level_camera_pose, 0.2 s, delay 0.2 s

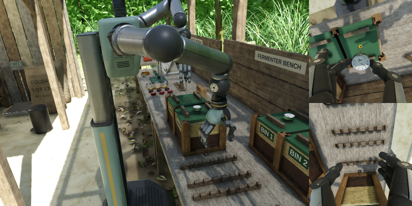R 216 496 772, 0 100 -1, -99 0 -16, 90, tips 0 -55 145, 23 53 146, 0 53 147, -23 53 147. L 155 359 1255, 1 100 -1, 18 1 98, 38, tips 0 29 145, 23 -83 143, 0 -26 147, -23 -78 145. Base. Camera 690, -3 38 93, 100 8 0
R554624443500600499401500484090t500500500i500500500m500500500r500500500 L539590564501600499518501598038t500500500i500500500m500500500r500500500 B500500500

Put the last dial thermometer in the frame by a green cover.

Ri500500501 L539592564501600499518501598023t500486496m500520494r500499500
